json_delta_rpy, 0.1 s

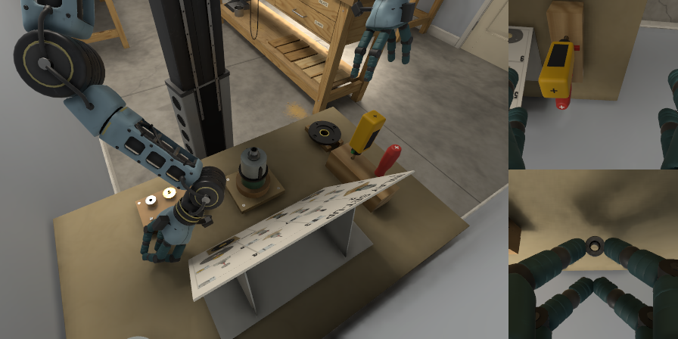R 339 -438 861, -16 -69 -70, 97 -22 0, 11, tips 18 -12 131, 19 15 131, -19 7 130, -19 -7 130. L 426 184 1122, 30 -5 -95, 15 99 0, 112, tips 19 66 131, 19 -66 131, -19 -66 131, -19 66 131. Base. Camera 631 -408 1442, -43 42 -80, 67 74 2

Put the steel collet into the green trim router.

{"right": {"position": {"x": -0.3, "y": 2.3, "z": 8.4}, "rotation": {"roll": 3.1, "pitch": -0.7, "yaw": 0.2}, "grip": 0.00}}
